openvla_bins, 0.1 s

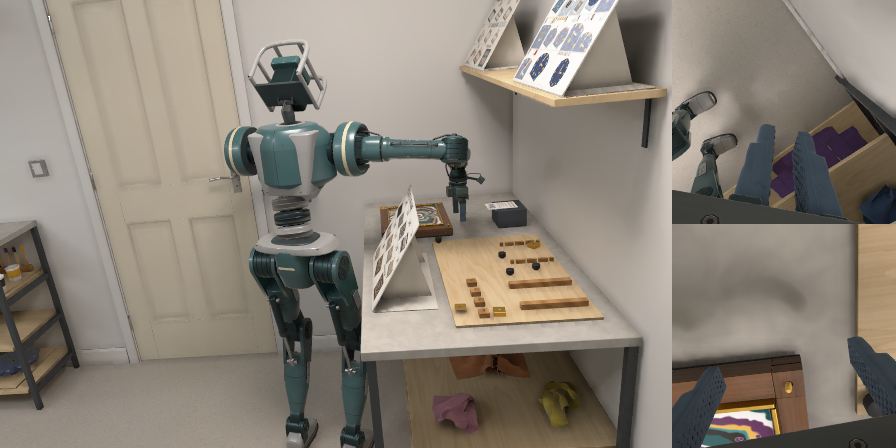R 477 -38 2045, 11 94 33, 4 33 -94, 94. L -134 -111 2454, 11 94 32, 83 -27 49, 16. Base. Camera 770, -11 -94 -33

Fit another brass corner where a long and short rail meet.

142 133 111 131 148 135 219 128 128 128 128 128 128 36 128 128 128
